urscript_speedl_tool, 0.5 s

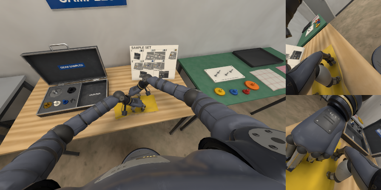R -67 661 429, 0 100 0, -98 0 -20, 45, tips 15 17 124, 24 77 126, 6 76 125, -10 40 66, -22 39 59. L -36 661 327, 0 100 0, -98 0 -21, 44, tips 15 -17 125, 24 -76 125, 6 -76 125, -10 -40 66, -21 -39 59. Base. Head -13 54. Camera 682, 0 81 58, 100 0 0

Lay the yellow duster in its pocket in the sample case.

speedl(in_tool([-0.001, 0.000, 0.015, 0.00, 0.00, 0.00]), a=5) # right
rq_move(145) # right
set_thumb([0.000, 0.004, 0.000]) # right
set_index([0.000, -0.006, 0.000]) # right
set_middle([0.000, -0.006, 0.000]) # right
set_ring([0.000, 0.000, 0.000]) # right
set_little([0.000, 0.000, 0.000]) # right
speedl(in_tool([-0.001, 0.001, 0.016, 0.00, 0.00, 0.00]), a=5) # left
rq_move(146) # left
set_thumb([-0.001, -0.006, -0.001]) # left
set_index([0.000, 0.003, 0.000]) # left
set_middle([0.000, 0.006, 0.000]) # left
set_ring([0.000, 0.000, 0.000]) # left
set_little([0.000, 0.000, 0.000]) # left
set_base([0.000, 0.000, 0.000])
set_head([0.00, 0.00])
